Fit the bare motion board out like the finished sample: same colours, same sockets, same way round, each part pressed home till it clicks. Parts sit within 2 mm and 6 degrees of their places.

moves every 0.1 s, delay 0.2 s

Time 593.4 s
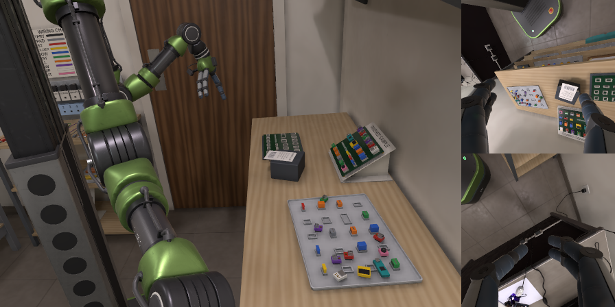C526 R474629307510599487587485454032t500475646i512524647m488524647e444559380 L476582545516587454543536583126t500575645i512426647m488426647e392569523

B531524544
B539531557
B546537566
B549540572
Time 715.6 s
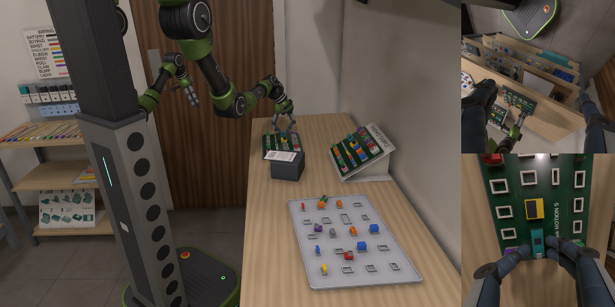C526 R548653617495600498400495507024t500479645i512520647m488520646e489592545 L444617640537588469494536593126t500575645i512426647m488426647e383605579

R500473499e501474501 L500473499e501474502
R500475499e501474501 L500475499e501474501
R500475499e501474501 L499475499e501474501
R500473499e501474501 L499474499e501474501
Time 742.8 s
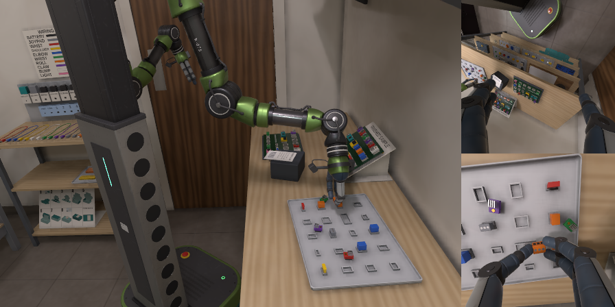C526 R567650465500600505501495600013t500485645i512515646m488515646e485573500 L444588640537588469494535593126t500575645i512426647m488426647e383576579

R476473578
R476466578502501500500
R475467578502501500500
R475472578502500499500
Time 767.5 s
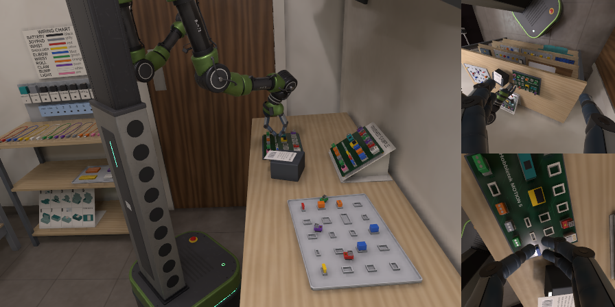C526 R537642580512599497594487470009t500487644i512514646m488513646e475563534 L462577662531588463510535593126t500575645i512426647m488426647e391565612

R518488417502510492500t500498501
R519494418501510491500
R519498418499509492500
R520501418497508494500
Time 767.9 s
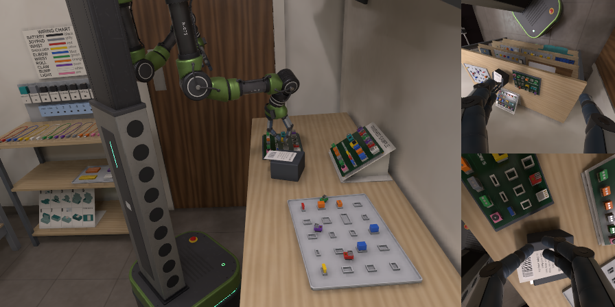C526 R539635551519598497589481458012t500485646i512514646m488514647e461565526 L462577662531588463510536593126t500575645i512426647m488426647e391565612

R520506418496507496500
R520512418496506499500
R520523418496506503500
R521531417497505508500
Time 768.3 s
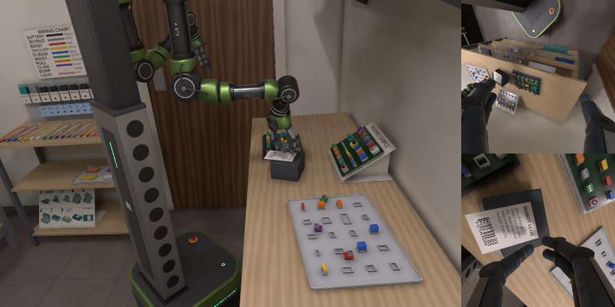C526 R541635522526596493583474450012t500485646i512514646m488514647e456565526 L462577662531588463510536593126t500575645i512426647m488426647e391565612

R521532419499505511500
R520526423500505511500
R517516434501505509500
R513508448501504507500
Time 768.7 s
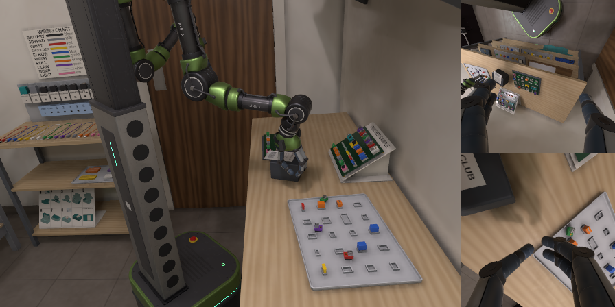C526 R542645493518598491581480445012t500485646i512514646m488514647e470564521 L462577662531588463510536593126t500575645i512426647m488426647e391565612

R508502466501502505500
R504500481500501503500
hold
hold
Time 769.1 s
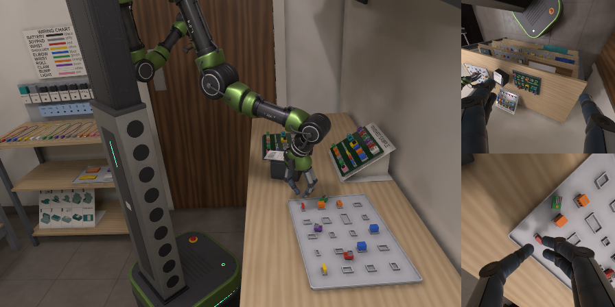C526 R544649473509599494580489441012t500485646i512514646m488514647e485560509 L462577662531588463510535593126t500575645i512426647m488426647e391565612

hold
hold
hold
hold
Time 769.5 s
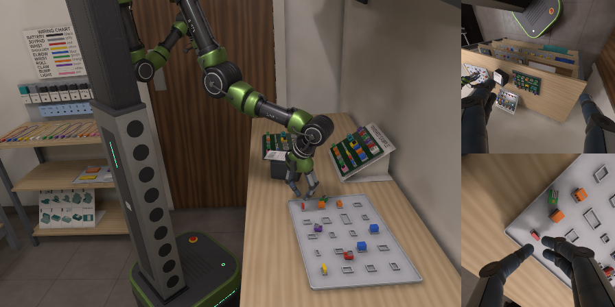C526 R544649471508600494580490440012t500485646i512514646m488514647e487560508 L462577662531588463510535593126t500575645i512426647m488426647e391565612

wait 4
R498499500
hold
hold
R499499500
hold
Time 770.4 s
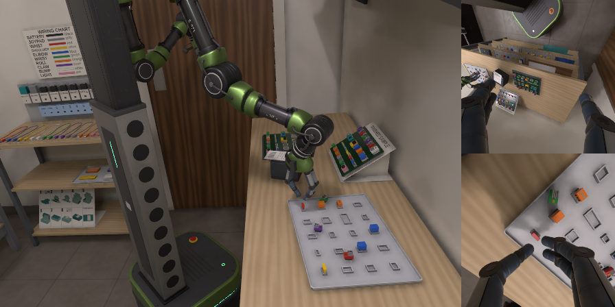C526 R543649471508600494580490440012t500485646i512514646m488514647e486560508 L462577662531588463510535593126t500575645i512426647m488426647e391565612

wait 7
R498505499
R498511498501500500500
R498516497
R498517498
R498518499
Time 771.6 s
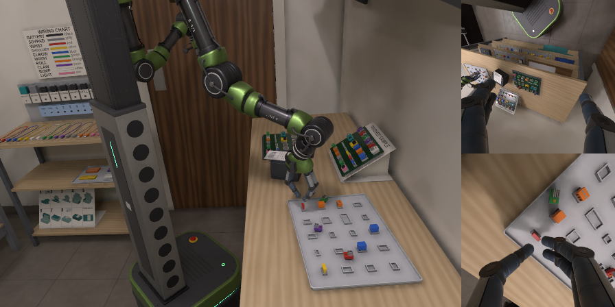C526 R543651471508600494580490440012t500485646i512514646m488514647e487559508 L462577662531588463510535593126t500575645i512426647m488426647e391565612

R499517500
R499513500
R499508500
hold
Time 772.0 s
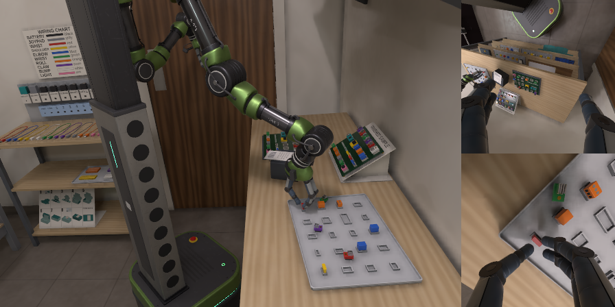C526 R543658471508600495580491440012t500485646i512514646m488514647e491558505 L462577662531588463510535593126t500575645i512426647m488426647e391565612

hold
R499500500
hold
hold
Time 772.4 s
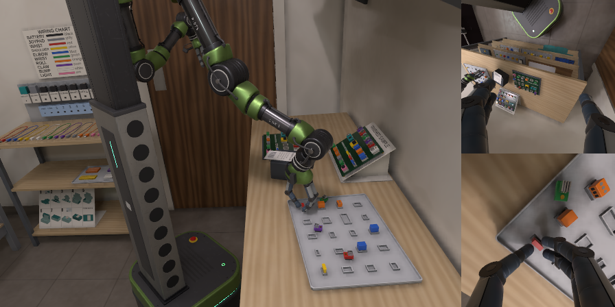C526 R543660471508600495580491440012t500485646i512514646m488514647e492557504 L462577662531588463510535593126t500575645i512426647m488426647e391565612

Rt500505500i500496500m500496500
Rm500495500
Rt500505500i500496500m500495500
Rt500506500i500495500m500495500
Rt500506500m500495500
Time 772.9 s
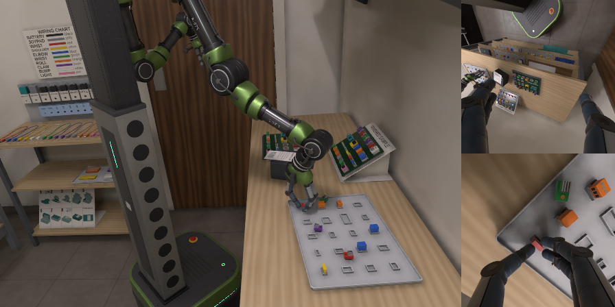C526 R543660471508600495580491440007t500488646i512512646m488512647e492557504 L462577662531588463510535593126t500575645i512426647m488426647e391565612

Rt500501499i500499499m500499499
Rt500504497i500495497m500497498
Rt500509495i500491496m500494497
Rt500512494i500490495m500492496
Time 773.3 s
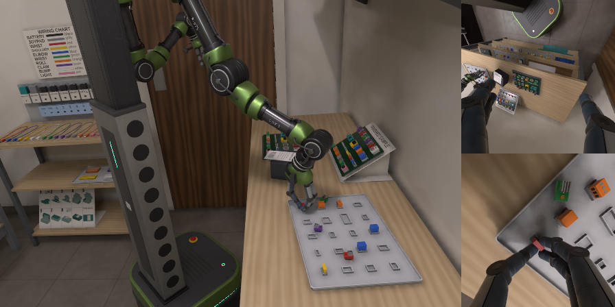C526 R543660471508600495580491440000t500492646i512510647m488507647e492557504 L462577662531588463510535593126t500575645i512426647m488426647e391565612

Rt500510495i500490496
Ri500489496
hold
R499496500t500508497
